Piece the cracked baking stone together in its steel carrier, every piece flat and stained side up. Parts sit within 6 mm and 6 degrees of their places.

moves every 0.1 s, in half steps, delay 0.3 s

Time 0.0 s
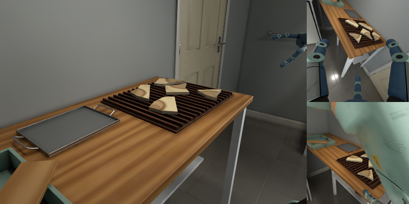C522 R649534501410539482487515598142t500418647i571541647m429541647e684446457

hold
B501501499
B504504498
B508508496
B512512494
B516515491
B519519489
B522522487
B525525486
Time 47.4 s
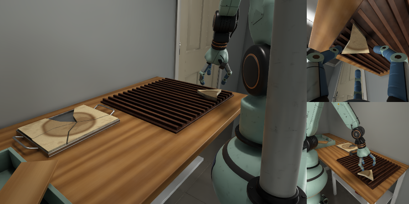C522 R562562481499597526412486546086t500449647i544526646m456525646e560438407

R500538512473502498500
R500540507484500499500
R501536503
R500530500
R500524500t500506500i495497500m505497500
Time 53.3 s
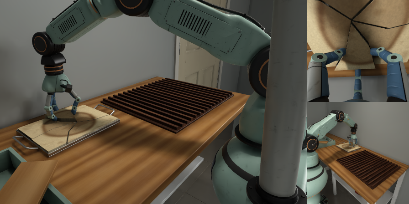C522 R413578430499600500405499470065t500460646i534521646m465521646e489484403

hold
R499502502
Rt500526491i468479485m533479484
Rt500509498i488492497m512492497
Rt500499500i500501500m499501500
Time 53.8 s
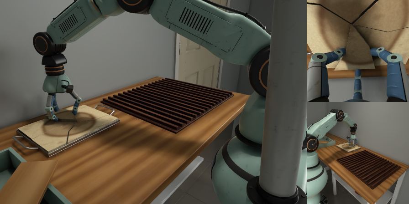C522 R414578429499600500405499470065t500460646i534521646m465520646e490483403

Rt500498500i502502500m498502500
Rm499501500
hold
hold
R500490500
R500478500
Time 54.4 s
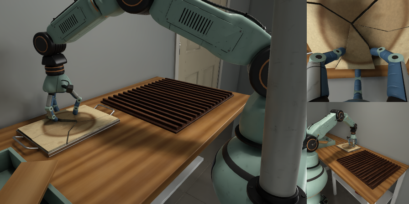C522 R414578429499600500405499470070t500457646i536522646m462522646e490483403

R501476506498500496500
R504484512494500491500t500499501i501500501
R506486520490502487500
R507486523486502484500
R508492521486500484500i501499500
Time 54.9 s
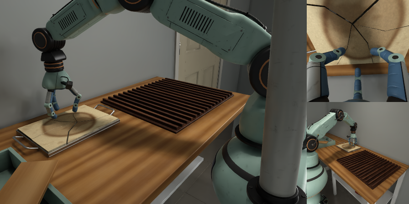C522 R414574429501600498405501470070t500457646i536522646m462522646e490483403

R508498517488500485500
R507508511492500490500
R503518507
R501522503498500499500
R501524498
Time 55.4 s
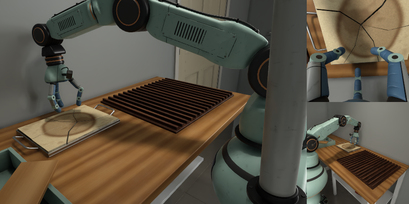C522 R417572434515598487405510470071t500456647i538522647m462522646e486498409

R502516497
R505506496
R508500495
R505498496
R502500497
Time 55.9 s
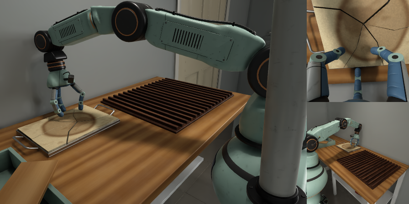C522 R417577434516598486405511470071t500456647i538522646m462522646e486499410

R501498498
R500490500
R498480503m503499500
R496472502m501500500
R497472501
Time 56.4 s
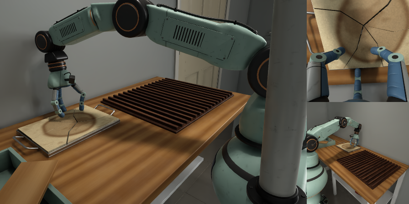C522 R418576434516598486405511470072t500456647i538522646m461522646e486497409

R500482500
hold
hold
hold
R500478500
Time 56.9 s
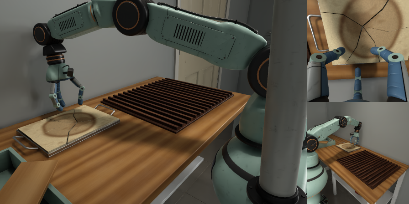C522 R418570434516598486405511470071t500456647i538522646m463522646e486496409

R503454499502500501500
R509434496507500511500
R517422492512500522500
R526416488518502535500
R532424487525502543500
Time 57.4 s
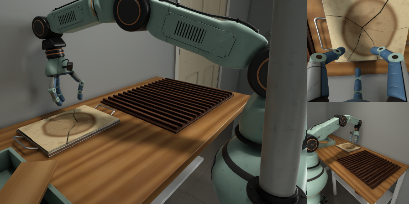C522 R419560434510599489405506470071t500456647i538522646m463522646e489487408

R532430487527500545500
R529446487523500540500
R521458489516502531500
R514468492510500518500
R507482497506500509500
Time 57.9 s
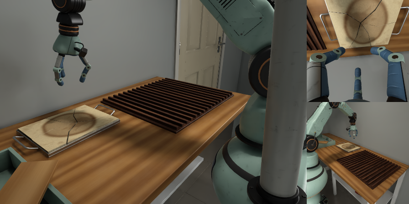C522 R425543431475596509407479470071t500456647i538522646m463522646e515451396

hold
R500500500
hold
hold
hold
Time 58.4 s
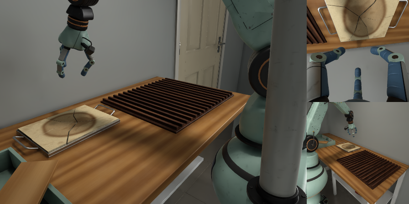C522 R427538430466593514409472469071t500456647i538522646m463522646e522446393

hold
hold
hold
hold
hold
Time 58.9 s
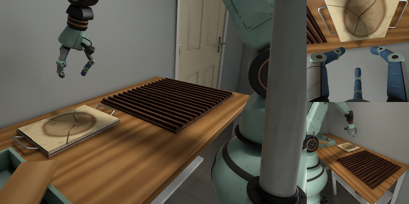C522 R427538430466593514409472469071t500456647i538522646m463522646e522446393

hold
hold
hold
hold
hold
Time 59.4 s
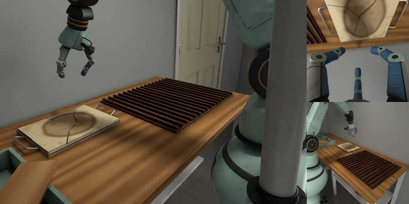C522 R427538430466593514409472469071t500456647i538522646m463522646e522446393

done
